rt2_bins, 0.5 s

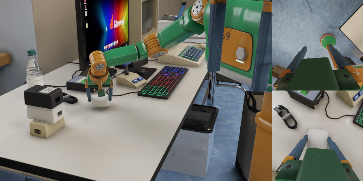R 304 -521 40, -17 -54 -82, -95 31 -1, 70. L 347 251 378, 0 0 -100, 0 -100 0, 80. Camera 639 564 507, -39 -85 -36, -91 41 0

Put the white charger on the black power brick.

0 159 143 201 127 128 170 65 128 128 128 128 128 128 0
